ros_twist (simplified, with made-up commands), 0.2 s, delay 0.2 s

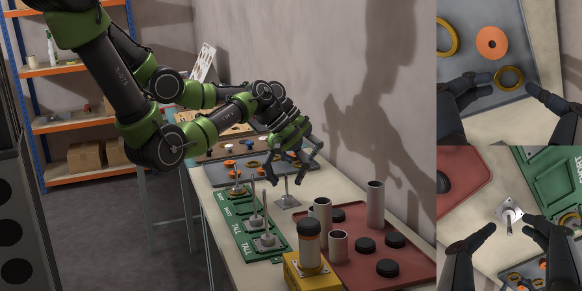R 562 -18 913, -3 1 -100, -82 57 3, 43, tips 0 -31 145, 12 30 147, -12 29 147. L 714 195 859, 4 -2 -100, 83 -55 5, 48, tips 0 33 129, 12 -32 131, -12 -32 130. Base. Camera 68 -1099 1439, 27 91 -33, 94 -31 -10

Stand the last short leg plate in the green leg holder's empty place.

right_twist: {linear: {x: 0.001, y: 0.001, z: -0.037}, angular: {x: 0.00, y: 0.00, z: 0.00}}
right_gripper: {position: 0.043}
right_thumb: {thumb_x: 0.000, thumb_y: 0.000, thumb_z: 0.000}
right_index: {index_x: 0.000, index_y: 0.000, index_z: 0.000}
right_middle: {middle_x: 0.000, middle_y: 0.000, middle_z: 0.000}
left_twist: {linear: {x: -0.002, y: 0.000, z: -0.012}, angular: {x: 0.00, y: 0.00, z: 0.00}}
left_gripper: {position: 0.048}
left_thumb: {thumb_x: 0.000, thumb_y: 0.000, thumb_z: 0.000}
left_index: {index_x: 0.000, index_y: 0.000, index_z: 0.000}
left_middle: {middle_x: 0.000, middle_y: 0.000, middle_z: 0.000}
cmd_vel: {linear: {x: 0.000, y: 0.000}, angular: {z: 0.00}}
